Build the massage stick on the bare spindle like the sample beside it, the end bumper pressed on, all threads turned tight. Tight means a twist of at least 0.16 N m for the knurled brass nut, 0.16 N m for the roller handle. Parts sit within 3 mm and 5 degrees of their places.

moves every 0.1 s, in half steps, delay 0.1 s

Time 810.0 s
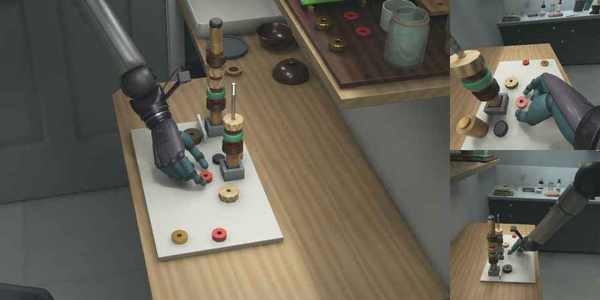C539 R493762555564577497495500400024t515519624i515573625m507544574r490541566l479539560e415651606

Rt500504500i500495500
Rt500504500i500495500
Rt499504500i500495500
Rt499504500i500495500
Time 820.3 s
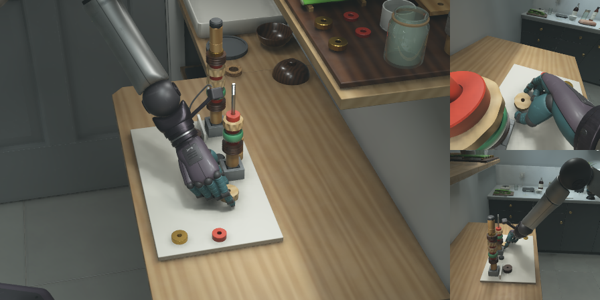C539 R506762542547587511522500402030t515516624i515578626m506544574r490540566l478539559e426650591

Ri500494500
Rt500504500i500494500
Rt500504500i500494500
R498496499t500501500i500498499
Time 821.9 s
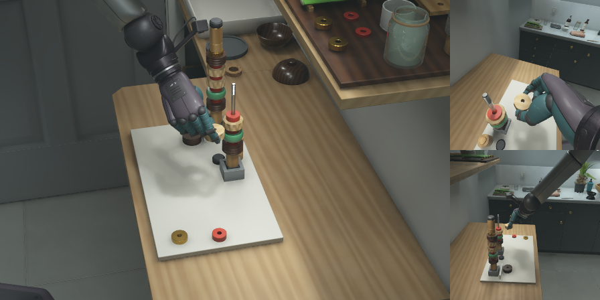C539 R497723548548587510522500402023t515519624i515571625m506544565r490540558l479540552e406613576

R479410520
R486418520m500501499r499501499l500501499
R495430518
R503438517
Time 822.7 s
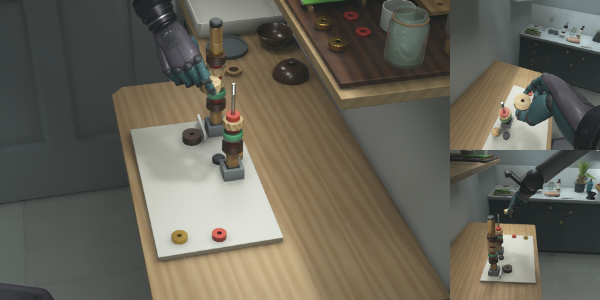C539 R497703554547587511522500402023t515519624i515571625m506545563r490543556l478542551e396604567

R509492501
hold
hold
hold
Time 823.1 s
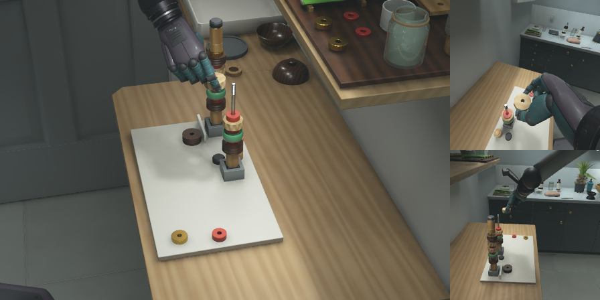C539 R499702554547587511522500402023t515519624i515571625m506545563r490543556l478542551e396604567

hold
R514500507
R529500518
R539500524
R541500525
R533500520
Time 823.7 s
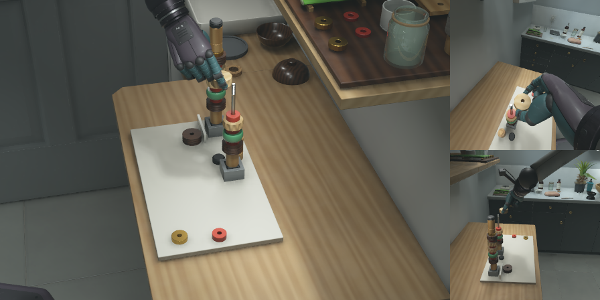C539 R503702557547587510522500402023t515519624i515571625m506545563r490543556l478542551e399606568

R523502513
R513506506
R506508502
R502510501e507508512
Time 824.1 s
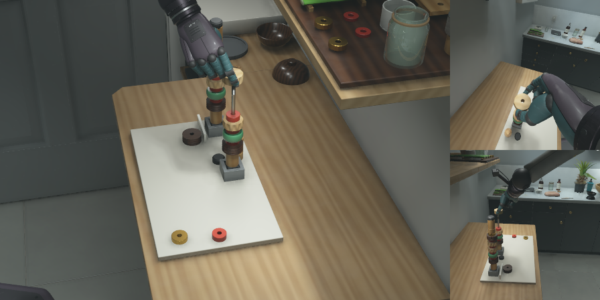C539 R508703559547587510522500402023t515519624i515571625m506545563r490543556l478542551e403608569

R498508499
R498508499
R497508498
R497508498
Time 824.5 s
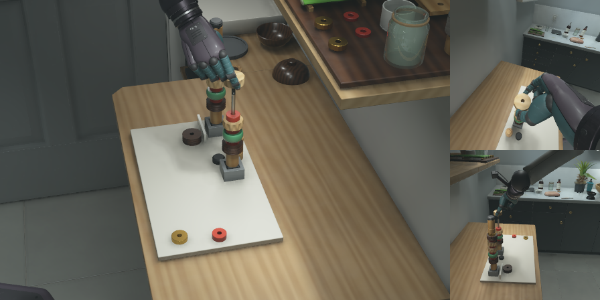C539 R508705560547587511522500402023t515519624i515571625m506545563r490543556l478542551e404609571

R497508498t500516497
hold
hold
hold
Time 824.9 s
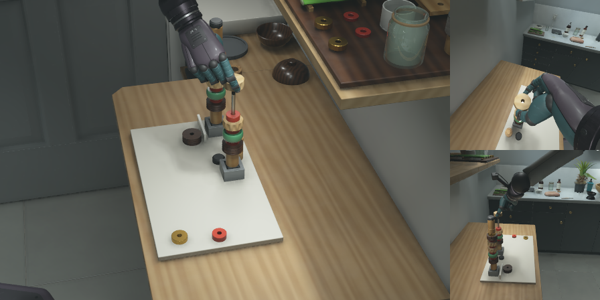C539 R508706560547587511522500402023t514519624i515571625m506545563r490543556l478542551e404610571

hold
R498514499
R498530499
R497552498
R497566498
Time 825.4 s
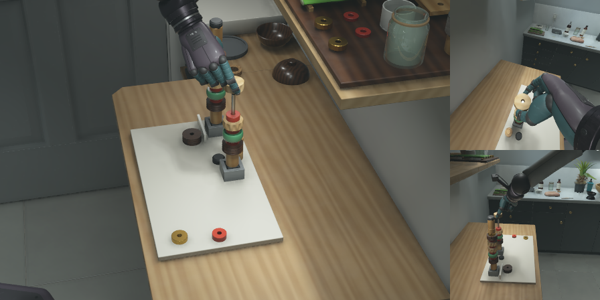C539 R508709560547587511522500402023t514519624i515571625m506545563r490543556l478542551e406612572

R497568498
R497560498e524532529
R497544498
R497530498
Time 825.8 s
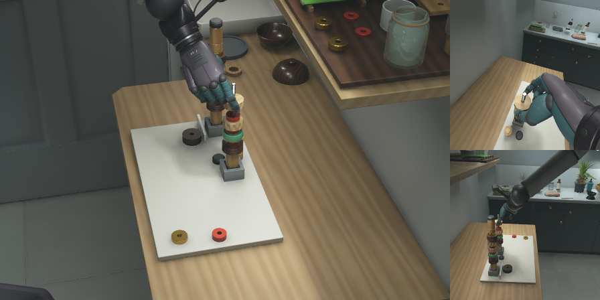C539 R508719560547587511522500402023t514519624i515571625m506545563r490543556l478542551e410616575

R497516498
hold
hold
hold
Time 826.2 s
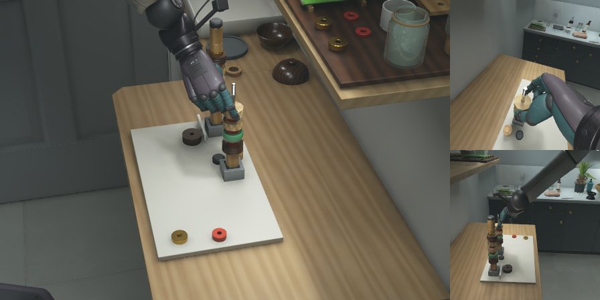C539 R508723560547587511522500402023t515519624i515571625m506545563r490543556l478542551e411618577

hold
R498500499t500508499i501492499
Rt499500500i500499500
Rt500498500i500502500
Rt500496500i500504500
Rt500493500i500509500m500499503r500499502l500499501
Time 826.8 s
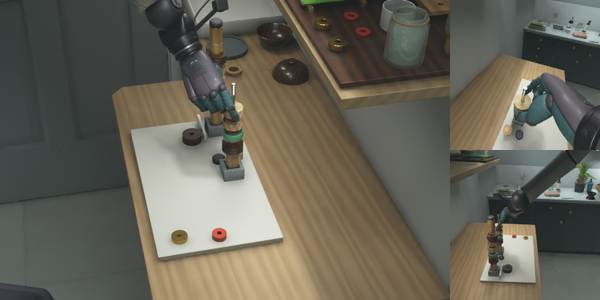C539 R508723560547587511522500402027t514517624i515574626m506545563r490543556l478542551e411618577

Rt500495500i500507500m500500506r500497503l500500503
Rt500498500m500499507r500499505l500499503
Rm500500506r500499503l501498506
R491498496m500500505r500500502
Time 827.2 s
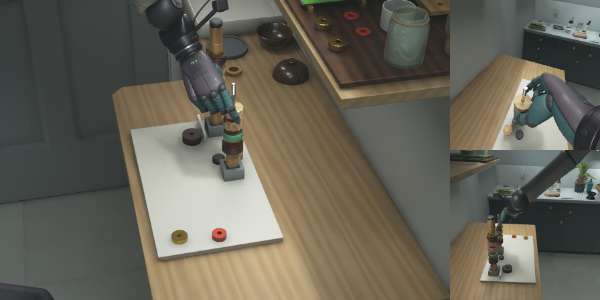C539 R508723560547587511522500402035t514512624i515581626m506544570r490541560l478541554e411618577

R480498494m500500503r500500502
R464502482500502500500m500500502r500500502l500500502
R449508465500506500500r500500502
R441522441500510500500r500500502
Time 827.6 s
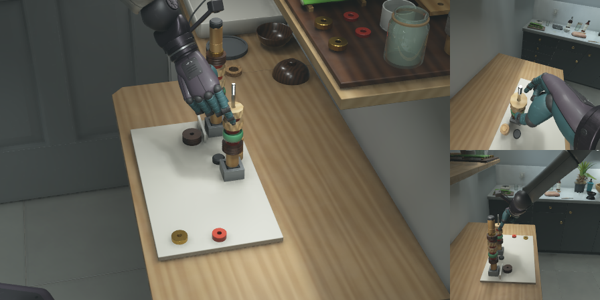C539 R505723558547587510521500402034t514513624i515581626m506544574r490541563l478539559e410617578

R443538417500516500500r500500502e501508513
R455552399500520500500r500500502e520524514
R469564389500522500500l501500500e538540511
R481570386500524500500r500499501e554552506
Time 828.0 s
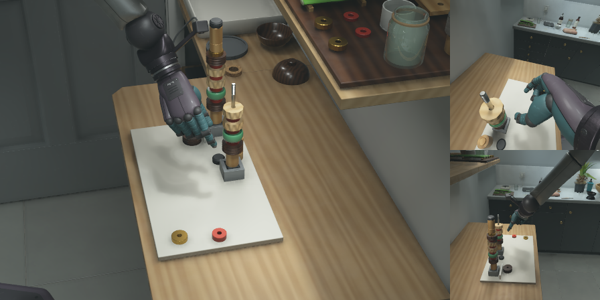C539 R496730545548587506512500401034t514513624i515581626m506544574r490541565l478539559e409617579

R491572385500524500500e563562497
R497572391500524500500e566566489
R503568400500520500500e565566483
R505564414500518500500e558564482
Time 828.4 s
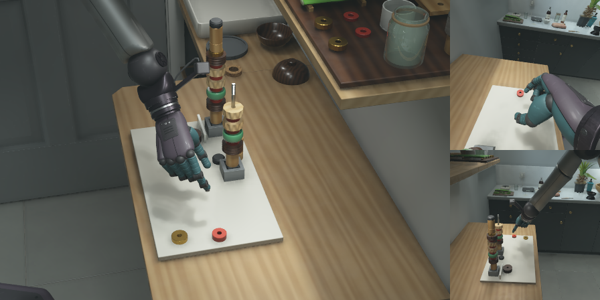C539 R495743525549587499498500400034t514513624i515581626m506544574r490540566l479539559e421629578

R508558428500514500500
R509552444500512500500
R510546456500508500500
R509538470
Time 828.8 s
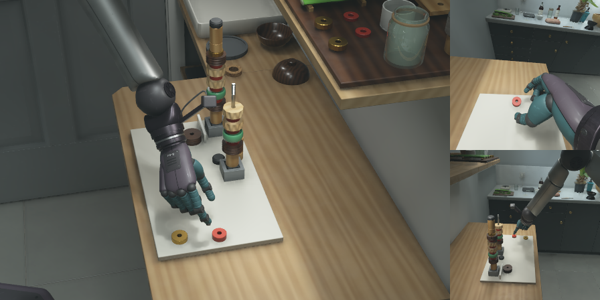C539 R497752514548588495490500400034t514513624i515581626m506544574r490540566l479539559e429638575

R508530481
R506520492
hold
hold
